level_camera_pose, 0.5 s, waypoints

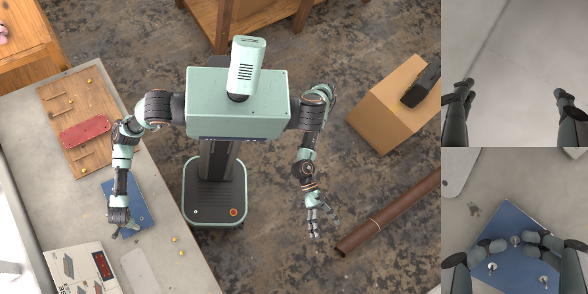R -295 1665 272, 0 100 0, -93 0 38, 22, tips 0 -20 129, 12 18 130, -12 20 130. L 489 1368 221, 36 23 -90, 78 45 43, 126, tips 0 75 145, 12 -74 147, -12 -74 147. Base. Camera 2539, 6 93 36, 100 -7 0
R426916318500600500407500538022t500500500i500500500m500500500 L622842305536523410578545543126t500500500i500500500m500500500 B500500500

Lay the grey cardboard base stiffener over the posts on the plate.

R427904316496600494404498527081t500469517i500531516m500527515
